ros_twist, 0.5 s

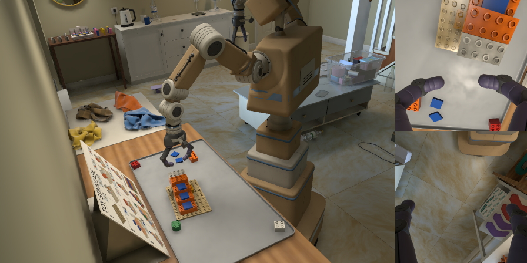R 349 -214 352, 0 0 -100, 0 100 0, 126, tips 0 -74 146, 0 74 147. L 162 622 102, 0 1 -100, 34 94 1, 43, tips 0 30 130, 0 -29 130. Base. Camera -530 1361 814, 54 -68 -50, -81 -58 -8

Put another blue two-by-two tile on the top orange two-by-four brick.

right_twist: {linear: {x: 0.000, y: 0.001, z: 0.000}, angular: {x: 0.00, y: 0.00, z: 0.00}}
right_gripper: {position: 0.126}
right_thumb: {thumb_x: 0.000, thumb_y: 0.000, thumb_z: 0.000}
right_index: {index_x: 0.000, index_y: 0.000, index_z: 0.000}
left_twist: {linear: {x: 0.193, y: -0.183, z: -0.076}, angular: {x: -0.02, y: 0.00, z: 0.52}}
left_gripper: {position: 0.044}
left_thumb: {thumb_x: 0.000, thumb_y: 0.000, thumb_z: 0.000}
left_index: {index_x: 0.000, index_y: 0.000, index_z: 0.000}
cmd_vel: {linear: {x: 0.000, y: 0.000}, angular: {z: 0.000}}
